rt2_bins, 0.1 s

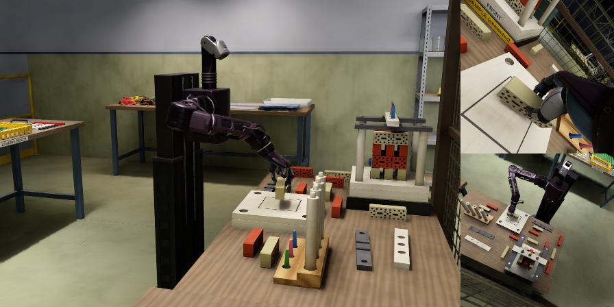R 459 -237 139, 0 0 -100, 96 27 0, 24, tips 13 21 104, 20 58 105, 5 58 105, -9 36 47, -19 36 43. Base. Camera 994 -1752 586, -43 88 -21, 90 44 0

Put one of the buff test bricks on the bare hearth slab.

0 128 128 128 128 128 128 225 128 128 128 128 128 128 128 128 128 128 128 128 128 128 128 121 138 123
